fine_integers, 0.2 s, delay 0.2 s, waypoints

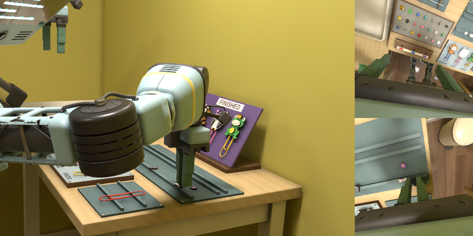R 503 -388 27, 1 0 -100, -10 -100 0, 13. L 425 192 264, 0 0 -100, 0 -100 0, 110. Base. Camera -38 -1115 346, 57 80 -20, 82 -57 5
50300,-38823,2689,-31370,1504,-180,1318,42538,19246,26399,31413,25,-2,11000,0,0,0

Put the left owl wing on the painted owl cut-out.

49124,-34652,3184,-31307,1568,-102,924,42544,19260,26392,31410,24,-2,11000,9,6,2
